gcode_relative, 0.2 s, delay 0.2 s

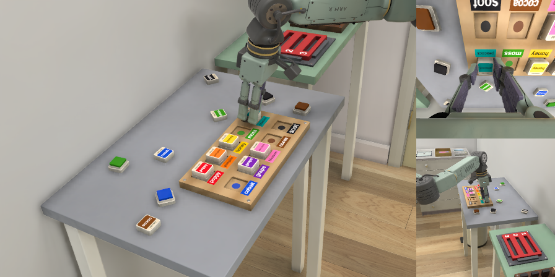R 628 -254 42, 16 -7 -98, 37 93 0, 32. Camera 540 672 624, 17 -80 -57, -99 -15 -8

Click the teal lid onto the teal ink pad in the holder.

G91 G1 X0.0 Y0.0 Z2.5 A0.0 B0.0 C0.0 S46.9
